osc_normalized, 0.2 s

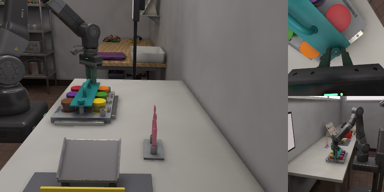R 371 161 947, 0 0 -100, -78 63 0, 26. Base. Camera 558 -970 1268, 6 94 -33, 100 -5 4

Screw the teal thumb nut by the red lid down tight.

[0.000, 0.000, 0.000, 0.000, 0.000, 0.000, 0.25, 0.000, 0.000, 0.000]
